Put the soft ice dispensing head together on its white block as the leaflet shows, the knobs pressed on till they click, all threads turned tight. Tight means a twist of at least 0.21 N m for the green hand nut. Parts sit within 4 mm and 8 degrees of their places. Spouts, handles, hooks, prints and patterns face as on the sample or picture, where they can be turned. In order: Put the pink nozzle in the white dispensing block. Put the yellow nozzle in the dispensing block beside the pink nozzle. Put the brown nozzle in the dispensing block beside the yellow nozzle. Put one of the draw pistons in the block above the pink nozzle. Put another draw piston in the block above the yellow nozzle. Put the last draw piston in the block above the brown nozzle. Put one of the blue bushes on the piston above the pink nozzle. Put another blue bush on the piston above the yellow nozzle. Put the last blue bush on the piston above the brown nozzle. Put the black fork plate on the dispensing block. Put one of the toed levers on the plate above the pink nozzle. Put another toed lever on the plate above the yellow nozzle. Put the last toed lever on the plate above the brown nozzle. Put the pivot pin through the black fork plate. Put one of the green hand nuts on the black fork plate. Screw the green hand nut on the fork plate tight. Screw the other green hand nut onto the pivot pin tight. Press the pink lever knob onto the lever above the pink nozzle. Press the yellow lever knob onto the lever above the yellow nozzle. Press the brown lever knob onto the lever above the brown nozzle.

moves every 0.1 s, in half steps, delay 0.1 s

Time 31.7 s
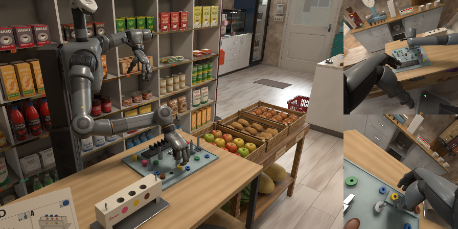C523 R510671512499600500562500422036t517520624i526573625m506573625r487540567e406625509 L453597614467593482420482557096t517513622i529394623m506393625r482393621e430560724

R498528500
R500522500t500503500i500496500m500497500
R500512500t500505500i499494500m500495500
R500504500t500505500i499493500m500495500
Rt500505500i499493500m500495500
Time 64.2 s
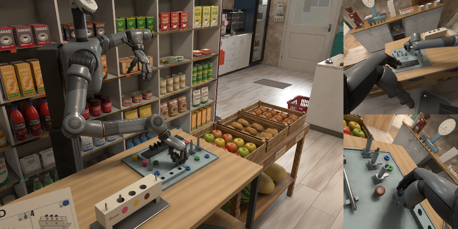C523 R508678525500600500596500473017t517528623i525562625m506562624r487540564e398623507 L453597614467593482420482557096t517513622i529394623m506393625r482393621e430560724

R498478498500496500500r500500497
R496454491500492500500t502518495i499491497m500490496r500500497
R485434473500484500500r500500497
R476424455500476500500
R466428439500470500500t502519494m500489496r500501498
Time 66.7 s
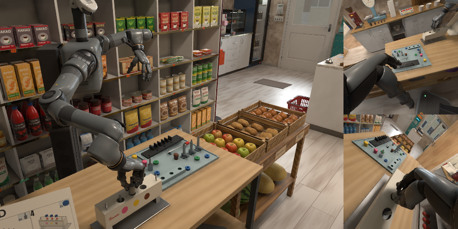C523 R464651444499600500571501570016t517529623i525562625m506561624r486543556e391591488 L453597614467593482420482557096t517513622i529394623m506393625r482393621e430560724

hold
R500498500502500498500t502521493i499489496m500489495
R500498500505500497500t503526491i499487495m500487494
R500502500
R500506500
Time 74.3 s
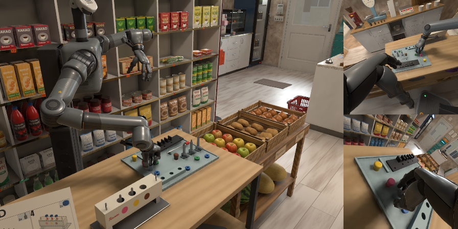C523 R475678516499600500536501593030t517523623i526570625m506569625r487540567e387601492 L453597614467593482420482557096t517513622i529394623m506393625r482393621e430560724

Ri500495500m500495500
Rt500504500i500495500m500495500
Rt500504500i500495500m500495500
Rt500501500i500495500m500495500
Rt501505499i500497499m500498499
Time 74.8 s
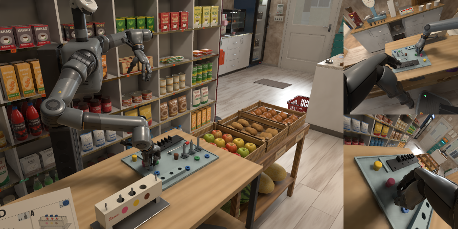C523 R475678516499600500537501593020t517527624i525563625m506562625r487540567e387601492 L453597614467593482420482557096t517513622i529394623m506393625r482393621e430560724

Rt502516496i500494498m500494497r500500497
Rt503525492i499490496m500491495
Rt502526491i499488496m500489495r500500497
Rt502526491i499486495m500488494r500500497
Rt502525491r500500497
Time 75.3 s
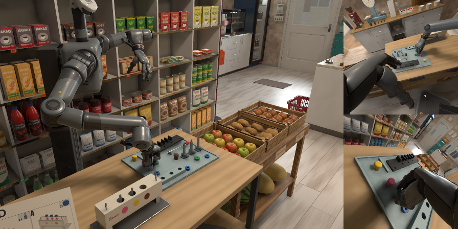C523 R475678516499600499537501593016t517529623i525562625m506561624r487540563e387601492 L453597614467593482420482557096t517513622i529394623m506393625r482393621e430560724

Rt503525491r500500497
R500494500r500500497
R498474500
R499450496r500501498e492470488
R498428477e490462486
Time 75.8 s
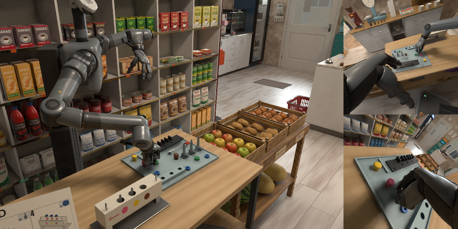C523 R475674516499600500537501593016t517529623i525562625m506561624r487540559e386598491 L453597614467593482420482557096t517513622i529394623m506393625r482393621e430560724

R498416457e488468490
R496422432r500501499e493476493
R498434412e499480494
R498448400e509484494
R499462394r500501499e518486493
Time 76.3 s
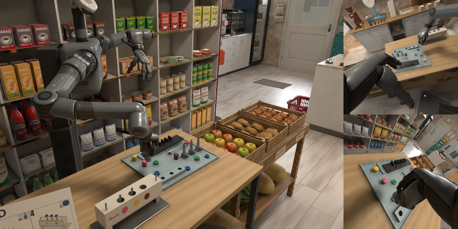C523 R474655499500600500537501593016t517529623i525562625m506561624r487542557e384591489 L453596614467593482420482557096t517513622i529394623m506393625r482393621e430560724

R500470390
R498476390
R498486390
R498492390
R500500402e558488494
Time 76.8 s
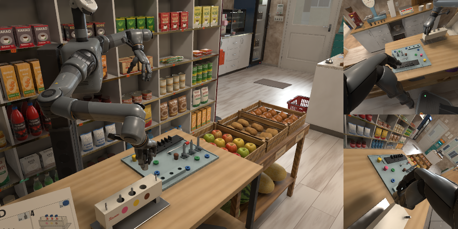C523 R473648466499600500537500593016t517529623i525562625m506561624r486543557e394590487 L453597614467593482420482557096t517513622i529394623m506393625r482393621e430560724

R498508420e555492498
R498514443e549498501
R500518465
R501512484
R499504496
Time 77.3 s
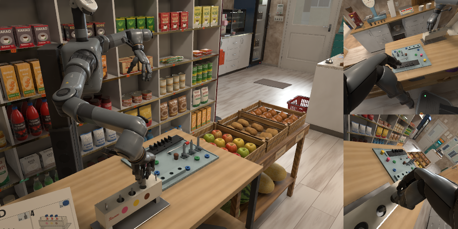C523 R473651453499600500537500593016t517529623i525562625m506561624r486543557e405589487 L453597614467593482420482557096t517513622i529394623m506393625r482393621e430560724

hold
hold
R502498500500500502500t504529489i499484494m500486494
R502500500502500502500t505535485i498481493m500483492
R502502500t505536484i498480492m500482491
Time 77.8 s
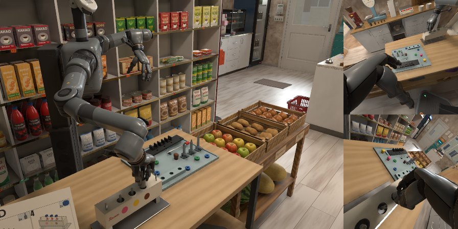C523 R473651453498600500537501593016t517529623i525562625m506561624r486543557e406589487 L453597614467593482420482557096t517513622i529394623m506393625r482393621e430560724

R500506500
R500510500
R500512502
R500512500
R500514500
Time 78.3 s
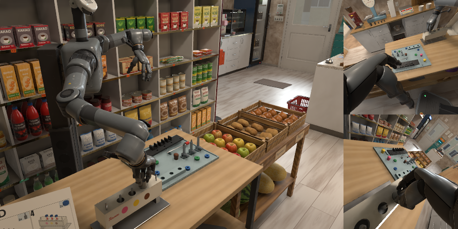C523 R473653453498600500537500593015t517530623i525562625m506561624r486543557e407590488 L453597614467593482420482557096t517513622i529394623m506393625r482393621e430560724

R498520500
R498522500
R500522500
R500524498
hold
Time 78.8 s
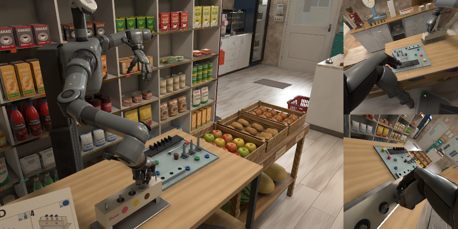C523 R473655453498600500537501593015t517530623i525562625m506561624r486543557e408591488 L453597615467593482420483557096t517513622i529394623m506393625r482393621e430560724

R498518500
hold
hold
R500508500t503527490i499485495m500486494
R500500500t501510497i500495498m500495498
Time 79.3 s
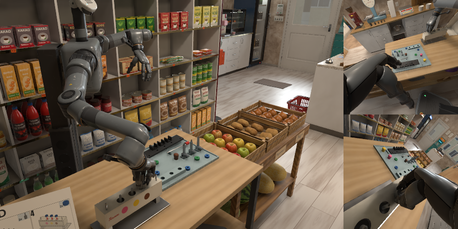C523 R473656453498600500537501593015t517530623i525562625m506561624r486543557e408591488 L453597615467593482420483557096t517513622i529394623m506393625r482393621e430560724

Rt500499500i500501500m500501500
R500498500t500499500i500501500m500501500
R500482500t500499500i500501500m500502500
R500462500t500498500i500502500m500502500
R500444502t500495500i500505500m500506500r500499502
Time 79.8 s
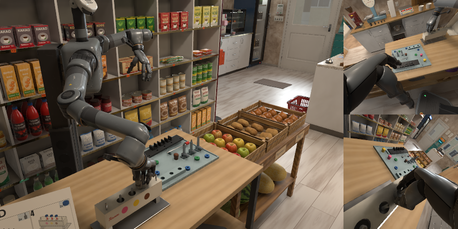C523 R473653453498600500537500593021t517527623i525565625m506564625r486543557e407590488 L453597614467593482420482557096t517513622i529394623m506393625r482393621e430560724

R501436506t500493500i501508500m500508500r500499505
R507450520t500495500i501506500r500498506e481474492
R512472533t500498500r500498506
R513494529r500499505
R509508518
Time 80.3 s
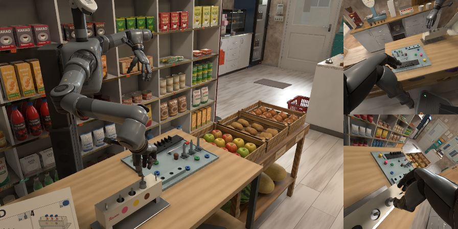C523 R476641458498600500537501593035t517521623i526572625m506572625r487540565e402585486 L453597614467593482420482557096t517513622i529394623m506393625r482393621e430560724

R502516509r500500502
R500518502
R498522498
R498530498
R498540498
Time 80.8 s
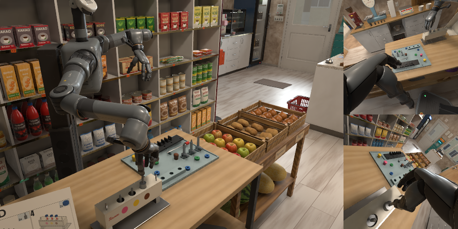C523 R476645459498600499537501593034t516522623i526573625m506572625r487540566e403587487 L453596615467593482420483557096t517513622i529394623m506393625r482393621e430560724

R501544496t501500501
R499544496504500501500
R499540496
R496534497
R498530500t501499501
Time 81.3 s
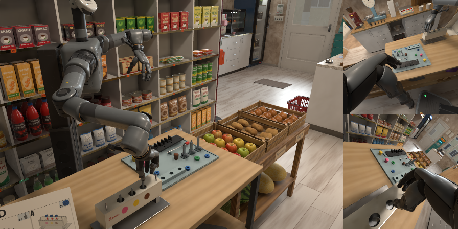C523 R476651459498600500536501593034t516522623i526573625m506572625r487540566e404590487 L453597615467593482420483557096t517513622i529394623m506393625r482393621e430560724

hold
hold
hold
hold
R498500502t501499501m500501500
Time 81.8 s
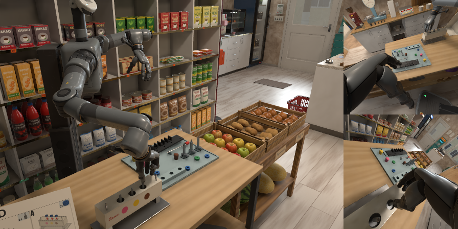C523 R476651459498600499536502593035t517521624i526573625m506572625r487540566e404590487 L453597615467593482420483557096t517513622i529394623m506393625r482393621e430560724

R498480512
R506474546e464484495
R511480583t500500499
R511498606t499501499
R512518610500500498500
